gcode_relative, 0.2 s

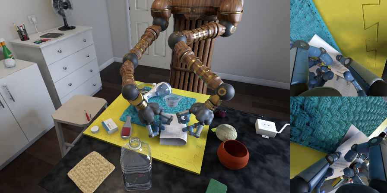R 811 36 784, -20 54 -82, 6 84 54, 13, tips 0 1 178, 34 0 132, 0 34 132, -34 0 132. L 779 149 786, 24 -52 -82, -34 74 -57, 15, tips 0 0 179, 34 0 132, 0 -34 132, -34 0 132. Camera 1476 240 1468, -75 -34 -57, -40 92 -3

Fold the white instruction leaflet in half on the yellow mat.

T1 G91 G1 X0.0 Y0.0 Z0.0 A0.0 B0.0 C0.0 S15.3
T1 M100 (thumb) 0.0 -1.3 0.9
T2 G91 G1 X2.5 Y1.2 Z18.6 A0.0 B0.0 C0.0 S17.4
